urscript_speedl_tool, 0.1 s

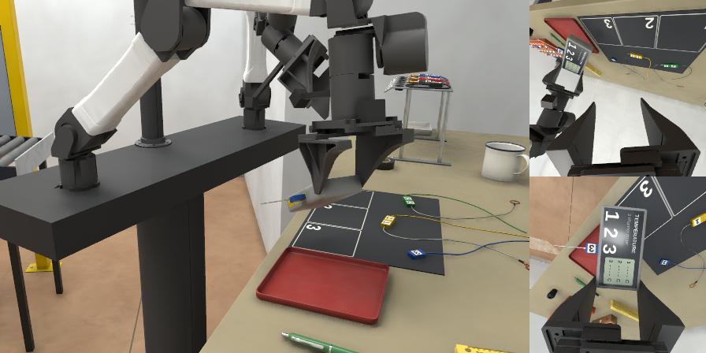R 109 213 618, 9 98 -20, 92 0 40, 66. L 99 150 866, 57 50 -65, 51 40 76, 75. Camera 343, 1 32 95, 100 -2 0

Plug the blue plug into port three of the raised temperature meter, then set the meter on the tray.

speedl(in_tool([0.015, -0.018, 0.022, 0.10, 0.02, -1.05]), a=5) # right
rq_move(66) # right
speedl(in_tool([0.000, 0.000, 0.000, 0.00, 0.00, 0.00]), a=5) # left
rq_move(0) # left
